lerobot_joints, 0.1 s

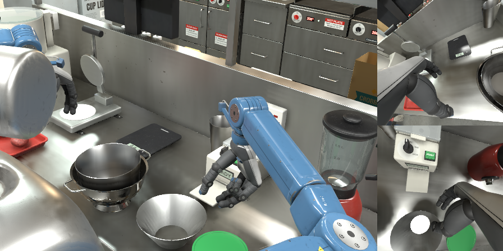R joints 77 18 -72 84 81 -102 94, 698 55 128, -58 33 -75, 65 -37 -67, 52, tips 22 29 177, 34 103 178, 9 103 178, -14 57 94, -30 55 84. L joints 22 104 -19 115 84 -68 46, 571 613 234, -16 -6 -99, -91 -38 17, 115, tips 21 2 177, 34 -135 178, 9 -134 178, -14 -57 93, -30 -55 85. Torso joints 405. Camera -124 -545 906, 67 57 -48, 66 -75 2
{"right_j1.pos": 77.2, "right_j2.pos": 17.5, "right_j3.pos": -71.8, "right_j4.pos": 83.8, "right_j5.pos": 80.6, "right_j6.pos": -102.0, "right_j7.pos": 93.7, "right_grip.pos": 39, "right_thumb_x.pos": 21.5, "right_thumb_y.pos": 29.4, "right_thumb_z.pos": 176.7, "right_index_x.pos": 33.6, "right_index_y.pos": 103.5, "right_index_z.pos": 177.8, "right_middle_x.pos": 8.5, "right_middle_y.pos": 102.8, "right_middle_z.pos": 177.9, "right_ring_x.pos": -14.2, "right_ring_y.pos": 56.5, "right_ring_z.pos": 93.7, "right_little_x.pos": -30.0, "right_little_y.pos": 55.5, "right_little_z.pos": 84.5, "left_j1.pos": 21.5, "left_j2.pos": 104.1, "left_j3.pos": -18.7, "left_j4.pos": 114.8, "left_j5.pos": 83.5, "left_j6.pos": -68.0, "left_j7.pos": 46.4, "left_grip.pos": 84, "left_thumb_x.pos": 20.8, "left_thumb_y.pos": 1.6, "left_thumb_z.pos": 176.8, "left_index_x.pos": 33.6, "left_index_y.pos": -134.9, "left_index_z.pos": 178.3, "left_middle_x.pos": 9.0, "left_middle_y.pos": -134.4, "left_middle_z.pos": 178.0, "left_ring_x.pos": -13.8, "left_ring_y.pos": -56.7, "left_ring_z.pos": 93.3, "left_little_x.pos": -30.1, "left_little_y.pos": -55.1, "left_little_z.pos": 84.9, "t1.pos": 405.4}

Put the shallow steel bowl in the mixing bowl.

{"right_j1.pos": 75.8, "right_j2.pos": 17.4, "right_j3.pos": -72.3, "right_j4.pos": 84.9, "right_j5.pos": 79.6, "right_j6.pos": -101.1, "right_j7.pos": 94.7, "right_grip.pos": 26, "right_thumb_x.pos": 21.5, "right_thumb_y.pos": 39.4, "right_thumb_z.pos": 176.7, "right_index_x.pos": 33.6, "right_index_y.pos": 93.5, "right_index_z.pos": 177.8, "right_middle_x.pos": 8.5, "right_middle_y.pos": 92.8, "right_middle_z.pos": 177.9, "right_ring_x.pos": -14.4, "right_ring_y.pos": 56.6, "right_ring_z.pos": 93.8, "right_little_x.pos": -29.8, "right_little_y.pos": 55.3, "right_little_z.pos": 84.7, "left_j1.pos": 21.5, "left_j2.pos": 104.1, "left_j3.pos": -18.7, "left_j4.pos": 114.8, "left_j5.pos": 83.5, "left_j6.pos": -68.0, "left_j7.pos": 46.4, "left_grip.pos": 84, "left_thumb_x.pos": 20.9, "left_thumb_y.pos": 1.5, "left_thumb_z.pos": 176.8, "left_index_x.pos": 33.6, "left_index_y.pos": -135.8, "left_index_z.pos": 178.3, "left_middle_x.pos": 9.0, "left_middle_y.pos": -135.4, "left_middle_z.pos": 178.0, "left_ring_x.pos": -13.9, "left_ring_y.pos": -56.5, "left_ring_z.pos": 92.8, "left_little_x.pos": -29.8, "left_little_y.pos": -55.1, "left_little_z.pos": 84.8, "t1.pos": 405.3}
